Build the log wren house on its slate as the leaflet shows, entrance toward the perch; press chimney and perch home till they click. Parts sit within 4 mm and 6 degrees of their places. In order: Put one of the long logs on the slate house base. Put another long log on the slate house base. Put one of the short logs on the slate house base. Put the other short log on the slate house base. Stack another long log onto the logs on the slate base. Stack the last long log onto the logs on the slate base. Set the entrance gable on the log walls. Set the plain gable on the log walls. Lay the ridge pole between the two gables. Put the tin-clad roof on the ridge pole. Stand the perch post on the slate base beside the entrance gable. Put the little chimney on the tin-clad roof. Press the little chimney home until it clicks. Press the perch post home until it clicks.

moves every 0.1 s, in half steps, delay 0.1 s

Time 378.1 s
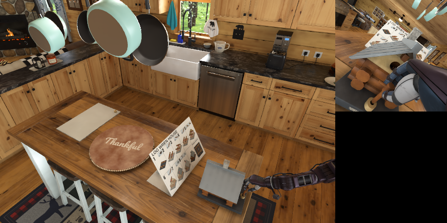C535 R605751425466593510422465552009t512528605i521549606m505550606r492535550l482534545e704724428

R501510498
hold
hold
R496502500497500492500
R490506502492500485500
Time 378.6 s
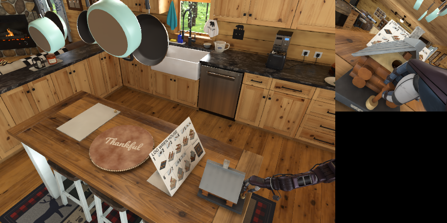C535 R605753425466593511421466550009t512528605i521549606m505550606r492535550l482534545e703724428

R488508503492500483500
R490510502493500486500
hold
hold
hold
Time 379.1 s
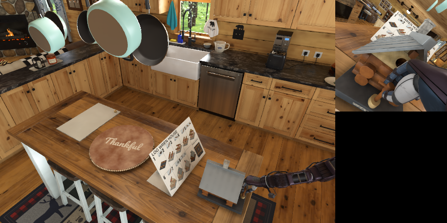C535 R603755426476597506418477552009t512528605i521549606m505550606r492535550l482534545e699722428

R501500498t501504499i499498499m500498499
Rt500501500i500500501m500499500
Rt500498500i500502500m500502500
Rt500496500i500504500m500504500
Rt500491500i501511499m500509500r500500501l500500501
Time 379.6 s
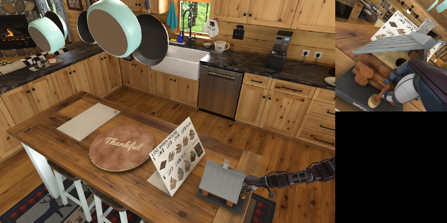C535 R603755426476597506418477552012t512526605i521550606m505552606r492535550l482534545e699722428

Rt500493499i499509499r500500502l501499502
Rt500496500i499505500m500504500r500500503
Rr500500502l501499502
Rt500501500r500500502
Ri500499500l500500501
Rl500500501
Rr500499501l500500501
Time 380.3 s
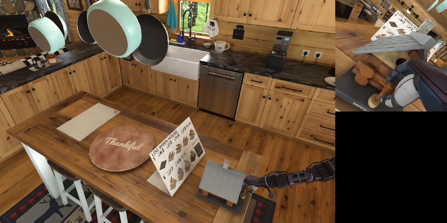C535 R603755426476597506418477552026t512520604i520558606m505559606r492535554l482533549e699722428

Rl500500501
R501498498l500500501
R504494497504500506500r500499501
R506490496507500512500
R512484493510500520500
R522478486511500523500
R543474474509500518500e550514497
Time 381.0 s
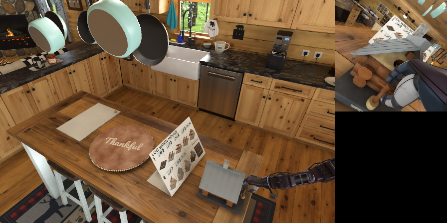C535 R604753426467594510421466550026t512520604i520558606m505559606r492533555l482533550e704724428

R563472465e556514498
R574474460505496504500e564512501
R573476463508490506500
R561478469514480509500
R547480480515474509500
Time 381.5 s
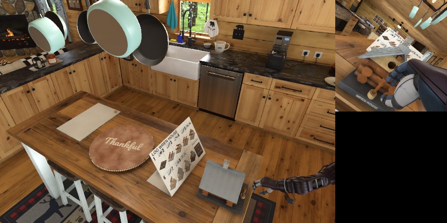C535 R619746418458590514422457544026t512520604i520558606m505559606r492533555l482533550e719727429

R531486486516474508500
R520492490513482506500
R511496492507490503500
hold
hold
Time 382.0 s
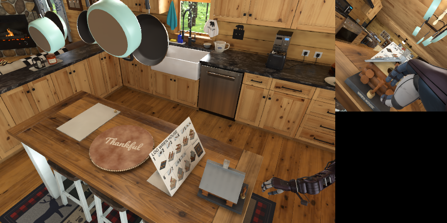C535 R626743415451586516419449527026t512520604i520558606m505559606r492533555l482533550e725726434

hold
hold
R501500498t504502500i500503500
Rt524513498i501515500m501510502r500499504l500500501
Rt540529487i502539493m500535501r498507528l500499511
Rt539544473i502552481m499551494r495542545l493518534
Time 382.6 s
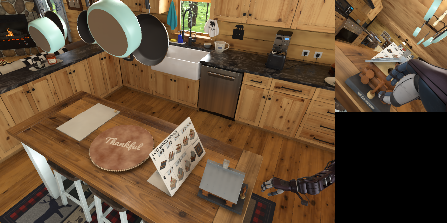C535 R626743415451586516418449527029t535531603i521575606m505572608r492532563l482532553e725726434

Rt518551464i501542479m498556479r492579528l485554531
Rt495543467i500521486r494580499l484565512
Rt487525482i500508493r499550482l489553489
Rt493507495i499500501m500504496l496523487
Rt497495505i494482514m499483512r501496502l499506495
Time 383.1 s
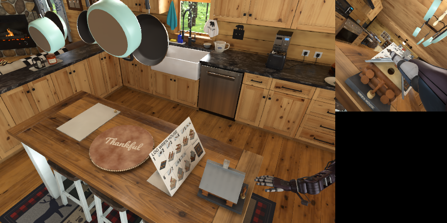C535 R626743415451586516418449527023t549586563i522617585m504627588r485620584l466600575e725726434

Rt496482510i491454523m499442516r502459517l502484510
Rt487471510i494435517m501417490r505424500l510449509
Rt477464503i497447506m502431465r506426468l514435484
Rt477469497i501465497m503467462r505456459l511452466
Rt483479495l507482468
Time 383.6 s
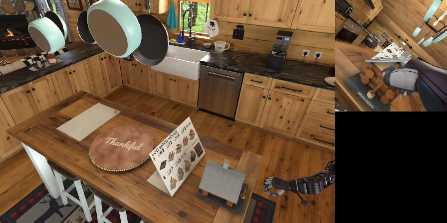C535 R626743415451586516418449527000t528549572i514544606m505538571r491535568l478534565e725726434

Ri500497499m500498493l503498485
Rt493495497i500501500m500500496r500499495
R489502504t495498498i500501500m500500497r500500495
R473504511
R451508523t499500498i500501500
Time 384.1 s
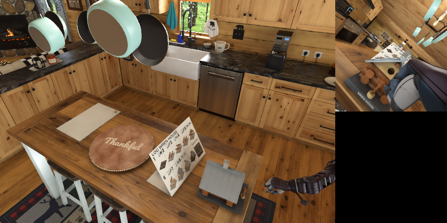C535 R624744416451586516418449527000t518536569i515539604m505537563r492534556l481532551e724726435

R434512533i500501500
R430514536i500501500e444488516
R439514531t500501499i500501500e449488514
R453514524i499503501
R468510516
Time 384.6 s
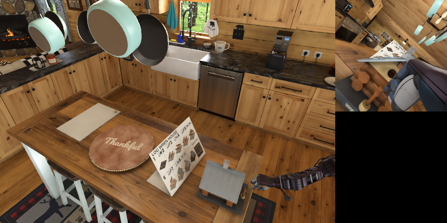C535 R608747424451586516418449527000t518536568i515537604m505537563r492534555l481532551e712723437

R481504508
Ri500501500
Ri500501500
hold
R501500498
Ri500501501
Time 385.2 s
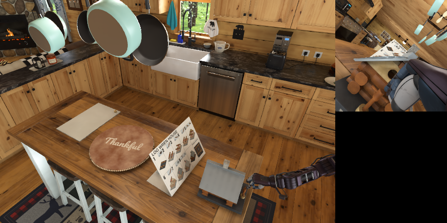C535 R606748426451586516418449527000t518537568i515538604m505537563r492534555l481532551e710723437

R496504500
R489508504
R485510504i499502501
R485508504
R490506502
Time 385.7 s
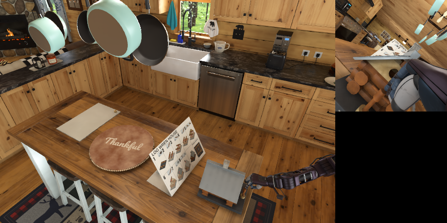C535 R603750427451586516418449527000t518537568i514540605m505537563r492534555l481532551e707723437

R498508499
R501512498
R502516496
R502514496
hold
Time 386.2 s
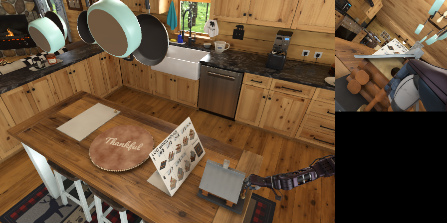C535 R603752427451585516419448527000t518537568i514541605m505537563r492534555l481532551e707723435

hold
hold
R500516500i500498499
R503520499
hold
R503520499499500497500i501497499
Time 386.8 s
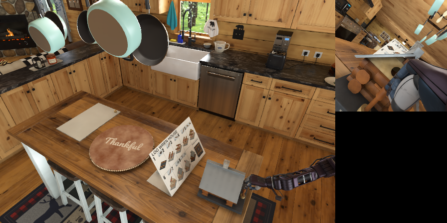C535 R603752427450585516419447527000t518537568i514542605m505537563r492534555l481532551e708723435

hold
Ri501496499
hold
R500522500i500495498
R501528498
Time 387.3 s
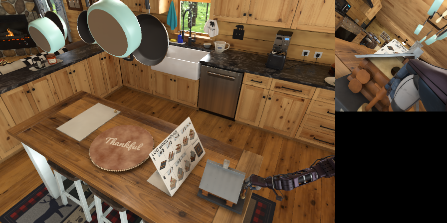C535 R603752427450585516419447527000t518537568i514545606m505537563r492534555l481532551e708723435

R501528498i501493498
Ri501491497
R499526502500500496500
Ri502488496
R497524501i502487496
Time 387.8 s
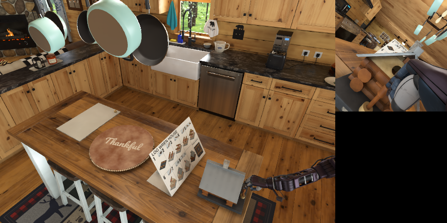C535 R604753427449585516420447526000t518537568i513549607m505537563r492534555l481532551e709723435

Ri502486495
R500526500i503484495
R503528499
hold
R503528499i502484494
Ri502483494
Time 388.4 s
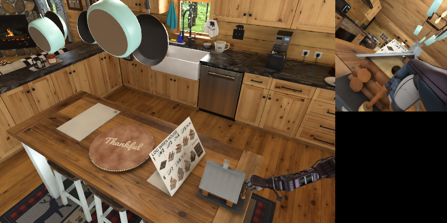C535 R604752426449584516420446526000t518537568i515547607m505537563r492534555l481532551e709724435

Ri502480492
Ri501481493
R498524495i499479491
R497516496i503478491
R500502500i504480492
